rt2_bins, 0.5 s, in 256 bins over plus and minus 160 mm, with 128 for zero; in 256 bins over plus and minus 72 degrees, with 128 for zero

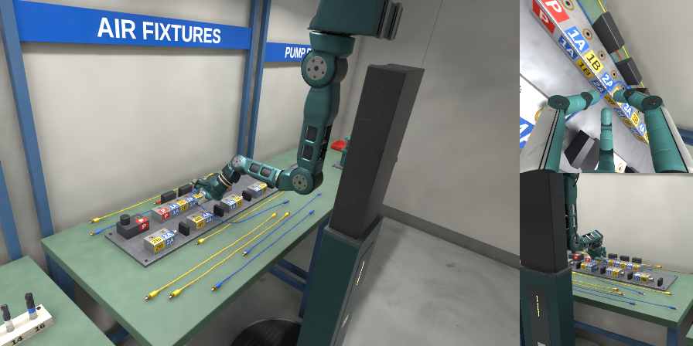R 483 57 82, 74 -6 -67, 26 -89 37, 26, tips 0 -21 152, 18 11 152, -18 10 153. Base. Camera -325 875 730, 50 -76 -41, -80 -59 12

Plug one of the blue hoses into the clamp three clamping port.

0 142 128 114 128 128 128 214 128 128 128 128 128 128 128 128 128 128 128 128
